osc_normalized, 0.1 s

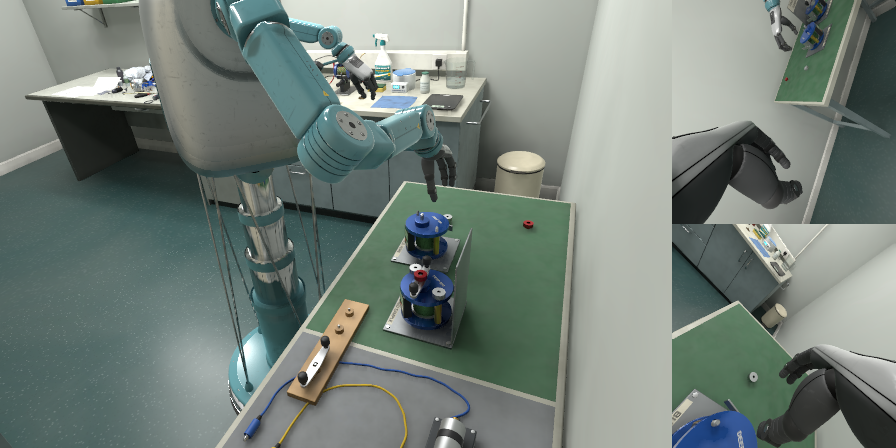R 401 -273 139, 10 -14 -98, 81 59 -1, 65, tips 15 9 125, 23 88 125, 6 90 125. L 459 297 210, 31 14 -94, -42 91 0, 11, tips 16 -28 124, 16 -65 125, 6 -43 74. Base. Camera -105 -1093 656, 24 81 -53, 94 -33 -9

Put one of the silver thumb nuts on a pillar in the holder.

[0.058, 0.039, -0.033, 0.026, 0.018, 0.109, -0.55, 0.000, 0.000, 0.000, 0.000, 0.000, 0.000, 0.000, 0.000, 0.000, 0.000, 0.000, 0.000, 0.000, 0.000, 0.000, 0.77, 0.000, 0.000, 0.000, 0.000, 0.000, 0.000, 0.000, 0.000, 0.000, 0.000, 0.000, 0.000]
